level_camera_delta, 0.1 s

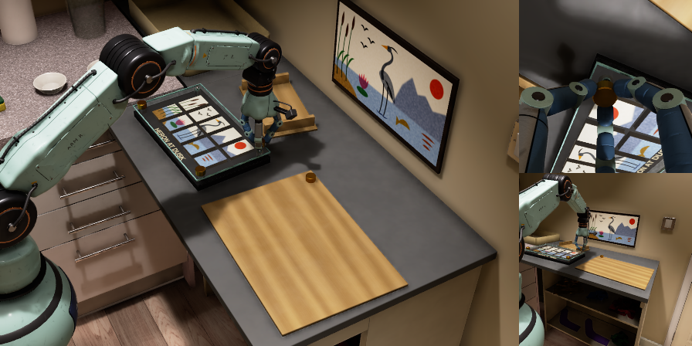R 1 1104 1445, -1 100 0, -90 -1 -43, 19, tips 0 -18 146, 15 9 147, -15 8 146. Base. Camera 1171, 0 64 77, 100 0 0

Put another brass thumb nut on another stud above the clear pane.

R499501500500500500485t500509496i488493493m511494494 B500500500
